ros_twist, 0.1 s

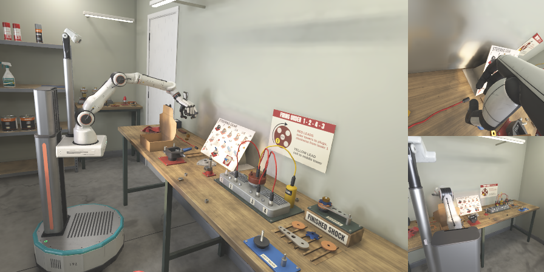R 822 123 219, 10 -6 -99, 83 -54 11, 16, tips 24 40 155, 24 94 156, 9 61 105, -14 57 94, -30 55 84. Base. Camera 381 -1926 681, 26 93 -27, 97 -25 8

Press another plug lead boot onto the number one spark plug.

twist: {linear: {x: 0.005, y: -0.003, z: -0.004}, angular: {x: 0.00, y: 0.00, z: 0.00}}
gripper: {position: 0.016}
thumb: {thumb_x: 0.000, thumb_y: 0.000, thumb_z: 0.000}
index: {index_x: 0.000, index_y: 0.000, index_z: 0.000}
middle: {middle_x: 0.000, middle_y: 0.000, middle_z: 0.000}
ring: {ring_x: 0.000, ring_y: 0.000, ring_z: 0.000}
little: {little_x: 0.000, little_y: 0.000, little_z: 0.000}
cmd_vel: {linear: {x: -0.100, y: 0.258}, angular: {z: 0.01}}
